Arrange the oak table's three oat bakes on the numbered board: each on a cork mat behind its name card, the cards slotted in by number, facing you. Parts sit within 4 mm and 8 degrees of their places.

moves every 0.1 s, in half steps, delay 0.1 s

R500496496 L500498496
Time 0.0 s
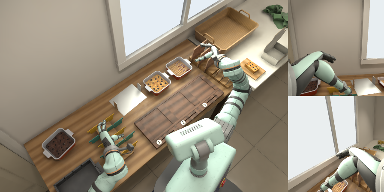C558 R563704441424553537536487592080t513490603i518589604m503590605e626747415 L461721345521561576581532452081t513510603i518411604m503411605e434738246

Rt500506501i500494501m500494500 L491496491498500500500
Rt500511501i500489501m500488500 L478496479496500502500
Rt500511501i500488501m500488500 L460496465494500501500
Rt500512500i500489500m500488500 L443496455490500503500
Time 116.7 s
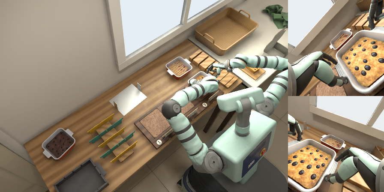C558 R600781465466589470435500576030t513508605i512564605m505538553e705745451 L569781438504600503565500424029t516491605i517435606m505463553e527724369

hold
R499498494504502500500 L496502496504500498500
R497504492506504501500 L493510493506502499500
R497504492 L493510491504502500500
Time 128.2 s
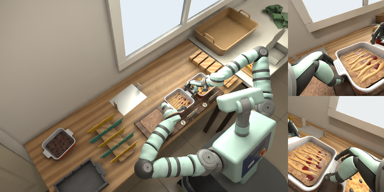C558 R562785434469590469434503575028t514510605i516566605m505537556e657731464 L531786406536588530566499425017t512483603i513442604m505464555e497746308

R502494498t500499500i501501500 Lt500501500i499500500
Rt500499500i501502500 Lt500501500i500499500
Rt500498500i500502500 Lt501501500i500499500
Rt500493499i499508500m500500502 Lt501508501i500490501m500500502
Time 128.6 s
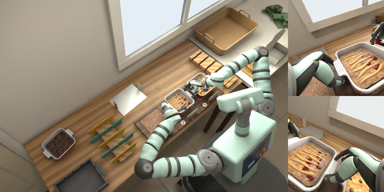C558 R562784433469590469434503575032t514508605i516569606m505537557e657731464 L531786406536588530566499425023t511487604i512439604m505464557e497746309

Rt499495500i497508500m500500504 Lt502512501i501485501m500500503
Rt499497500i497504500m500500504 Lt502512500i501484500m500500504
Rt499500500m500500504 Lt501506500i501491500
Lt500499500i500499500m500500502
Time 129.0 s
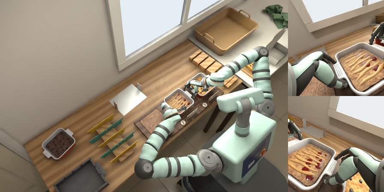C558 R562784433469590469434503575041t513503604i514576606m505537559e657731464 L531786406536588530566498425037t512496605i512428605m505464559e497746309

R498496498t500505500i500496500 L498496498500502500500t500493500i500508500
R493496495t500511500i500490500 L495494495498502498500t500487500i500513500
R493496495t500512500i500489500 L495494495t500488500i500512500
Rt500501500i500489500 L498496498t500489500
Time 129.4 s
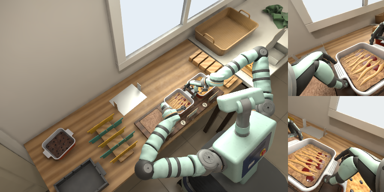C558 R561784433469590469434503575035t513506605i513572606m505537562e656731464 L530785406537588529566497425035t513494604i513429605m505464562e497746308

Rt501505500i500495500 Lt500498500i500505500
R500498498t502518498i502483497m500500497 Lt501485498i502518497m500500498
Rt503532493i503474493 Lt502474494i503530492m500500497
R502494498t503532492i503473492 L502494498t503469492i504532490
